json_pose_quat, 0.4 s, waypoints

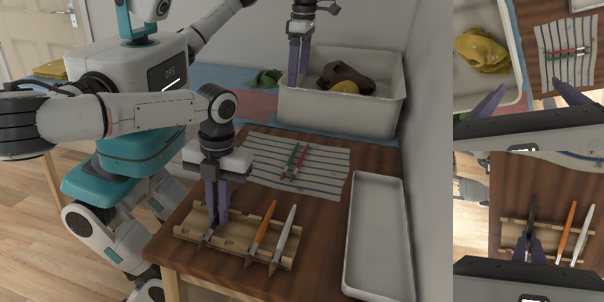R 380 -256 28, 0 0 -100, 100 -3 0, 12. L 446 250 188, 0 0 -100, -7 -100 0, 128. Base. Camera 594 -775 516, -30 81 -50, 94 34 -1
{"right": {"position": [0.380, -0.256, 0.028], "rotation": [0.002, -0.717, -0.697, 0.001], "gripper": 0.012}, "left": {"position": [0.446, 0.250, 0.188], "rotation": [0.001, 0.999, -0.037, -0.001], "gripper": 0.128}, "base": [0.000, 0.000, 0.000]}

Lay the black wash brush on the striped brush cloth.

{"right": {"position": [0.400, -0.220, 0.071], "rotation": [0.002, -0.716, -0.698, -0.001], "gripper": 0.000}}
